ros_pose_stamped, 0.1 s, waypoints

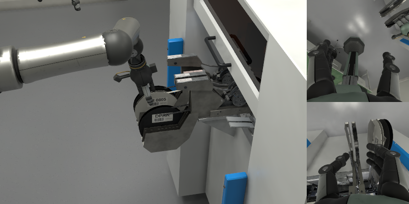R 634 -372 948, 24 -11 -96, 70 71 9, 44, tips 0 -31 145, 23 30 146, 0 30 146, -23 30 147. L 558 -62 1270, 0 0 -100, 0 -100 0, 126, tips 0 76 145, 23 -74 147, 0 -74 147, -23 -74 147. Camera -589 -1221 2053, 66 45 -61, 56 -83 0
right_pose: {position: {x: 0.6336, y: -0.3723, z: 0.9478}, orientation: {x: 0.381, y: 0.915, z: -0.007, w: 0.134}}
right_gripper: {position: 0.0436}
right_thumb: {thumb_x: 0.0000, thumb_y: -0.0312, thumb_z: 0.1449}
right_index: {index_x: 0.0230, index_y: 0.0298, index_z: 0.1464}
right_middle: {middle_x: 0.0000, middle_y: 0.0301, middle_z: 0.1463}
right_ring: {ring_x: -0.0230, ring_y: 0.0297, ring_z: 0.1467}
left_pose: {position: {x: 0.5576, y: -0.0620, z: 1.2700}, orientation: {x: -1.000, y: 0.000, z: 0.001, w: 0.001}}
left_gripper: {position: 0.1261}
left_thumb: {thumb_x: 0.0000, thumb_y: 0.0757, thumb_z: 0.1449}
left_index: {index_x: 0.0230, index_y: -0.0741, index_z: 0.1465}
left_middle: {middle_x: 0.0000, middle_y: -0.0741, middle_z: 0.1465}
left_ring: {ring_x: -0.0230, ring_y: -0.0741, ring_z: 0.1465}

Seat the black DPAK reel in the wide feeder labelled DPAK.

right_pose: {position: {x: 0.6190, y: -0.3575, z: 0.9665}, orientation: {x: 0.378, y: 0.916, z: -0.008, w: 0.131}}
right_gripper: {position: 0.0443}
right_thumb: {thumb_x: 0.0000, thumb_y: -0.0318, thumb_z: 0.1448}
right_index: {index_x: 0.0230, index_y: 0.0300, index_z: 0.1463}
right_middle: {middle_x: 0.0000, middle_y: 0.0304, middle_z: 0.1463}
right_ring: {ring_x: -0.0230, ring_y: 0.0294, ring_z: 0.1466}
left_pose: {position: {x: 0.5571, y: -0.0626, z: 1.2701}, orientation: {x: -1.000, y: 0.000, z: 0.000, w: 0.001}}
